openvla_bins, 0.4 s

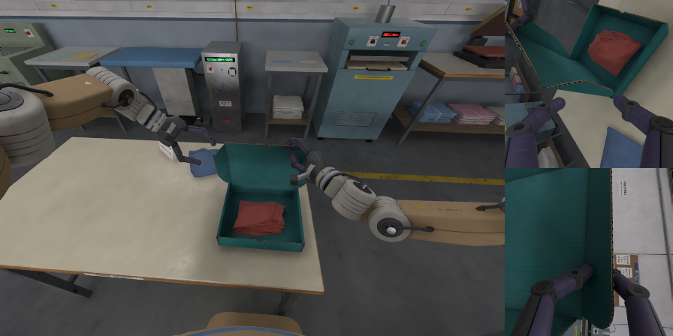R 113 -62 574, -45 -56 70, 1 -78 -62, 0, tips 0 -3 143, 0 11 145. L -156 -52 615, 70 49 52, -63 77 11, 62, tips 0 40 146, 0 -39 147. Base. Camera 676, 0 -70 -71

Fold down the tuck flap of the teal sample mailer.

128 128 129 135 127 127 0 128 128 128 128 128 128 128 128 128 128 128 128 125 128 128 128 128 128 128 128 128 128
